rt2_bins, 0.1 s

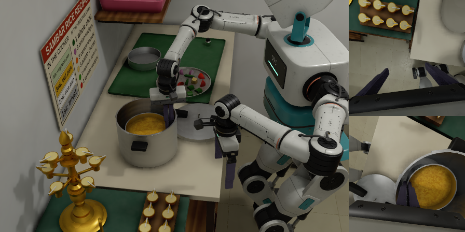R 525 -42 110, 1 0 -100, 100 -4 1, 4. L 390 275 158, 0 0 -100, 0 -100 0, 128. Base. Camera 684 1256 1190, -11 -78 -62, -99 16 -3

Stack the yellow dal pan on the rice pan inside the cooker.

0 128 128 128 128 128 128 228 128 128 128 128 128 128 0 128 128 128
